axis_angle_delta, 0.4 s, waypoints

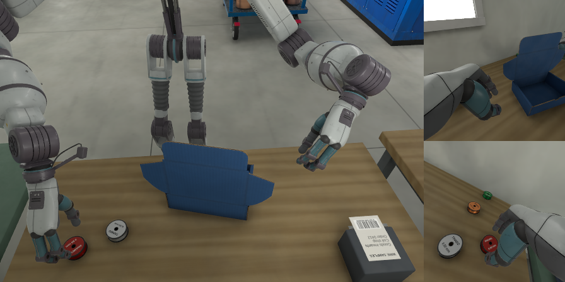R 874 -100 863, -1 10 -100, 100 8 0, 67, tips 22 16 153, 30 102 155, 6 103 155. L 631 494 965, 2 -46 -89, -99 9 -7, 27, tips 21 -34 153, 30 -82 154, 6 -82 154. Base. Camera 1181 303 1542, -71 -8 -70, -10 99 -1

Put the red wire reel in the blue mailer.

right position: 0.2 0.3 -3.5; rotation: 0.11 -0.98 -0.18 0.1; gripper: 6.8; thumb: 0.0 -0.2 0.0; index: 0.0 0.1 0.0; middle: 0.0 -0.1 0.0
left thumb: 0.1 0.0 0.0; index: 0.0 0.0 0.0; middle: 0.0 -0.1 0.0
base: 0.0 0.0 0.0
